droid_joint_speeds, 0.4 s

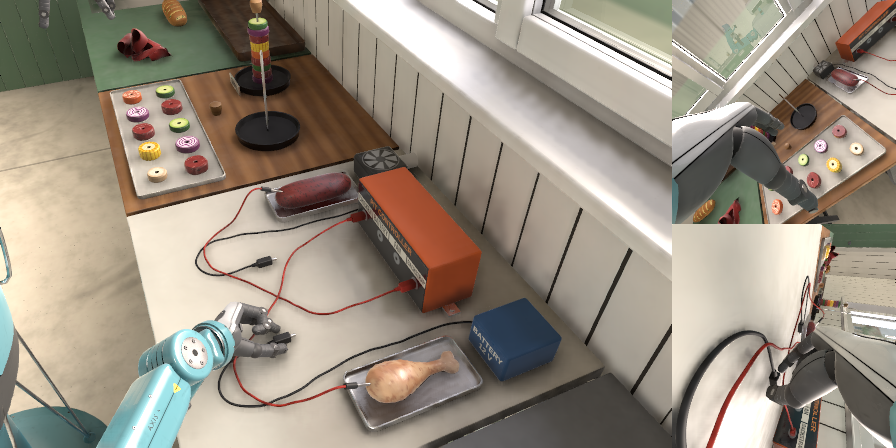R joints 71 70 -77 129 28 -28 -17, 550 -206 15, 77 -8 -63, 10 99 0, 13, tips 15 27 125, 16 67 126, 6 44 74. L joints 45 98 25 117 105 -99 31, 398 405 336, 0 0 -100, -100 0 0, 96, tips 15 12 123, 21 -106 124, 4 -106 125. Torso joints 132. Base. Camera 410 -749 731, 31 69 -65, 91 -41 0

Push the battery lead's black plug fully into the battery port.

[-0.01, 0.00, 0.00, 0.00, -0.01, 0.00, 0.01, 0.98, 0.000, 0.014, 0.000, 0.000, -0.014, 0.000, 0.000, 0.000, 0.000, 0.00, 0.00, 0.00, 0.00, 0.00, 0.00, 0.00, 0.00, 0.000, 0.000, 0.000, 0.000, 0.000, 0.000, 0.000, 0.000, 0.000, 0.000, 0.000, 0.000, 0.000]
